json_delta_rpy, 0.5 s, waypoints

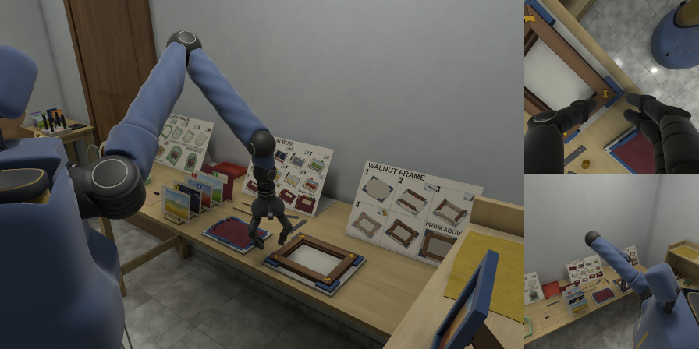R 248 -673 95, -1 -4 -100, 16 99 -4, 46, tips 0 -36 177, 15 33 178, -15 32 178. Base. Camera -906 -435 874, 90 -17 -41, -20 -98 -4

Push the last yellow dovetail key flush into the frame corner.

{"arm": {"position": {"x": 23.1, "y": -54.7, "z": 84.4}, "rotation": {"roll": -12.3, "pitch": -5.7, "yaw": 0.6}, "thumb": {"thumb_x": 0.0, "thumb_y": 1.6, "thumb_z": 0.2}, "index": {"index_x": 0.0, "index_y": 1.0, "index_z": -0.1}, "middle": {"middle_x": 0.0, "middle_y": 0.8, "middle_z": -0.1}}}
